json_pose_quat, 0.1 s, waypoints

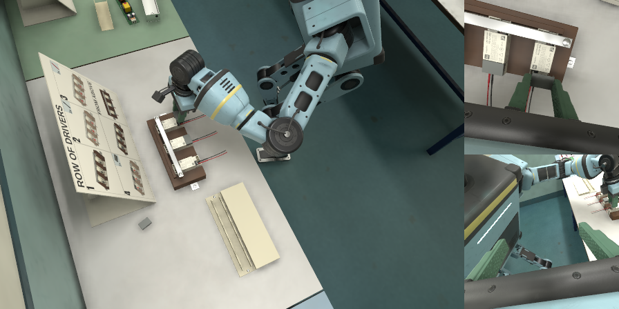R 367 -78 348, -44 82 -35, 89 44 -10, 110. L 507 363 83, 16 6 -99, 35 -94 0, 32. Base. Camera 460 943 1005, -11 -42 -90, -99 7 9
{"right": {"position": [0.367, -0.078, 0.348], "rotation": [0.502, -0.459, -0.683, -0.266], "gripper": 0.110}, "left": {"position": [0.507, 0.363, 0.083], "rotation": [0.016, -0.980, -0.179, -0.084], "gripper": 0.032}, "base": [0.000, 0.000, 0.000]}

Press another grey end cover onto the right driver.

{"left": {"position": [0.506, 0.363, 0.081], "rotation": [0.015, -0.980, -0.176, -0.086], "gripper": 0.001}, "base": [0.000, 0.000, 0.001]}
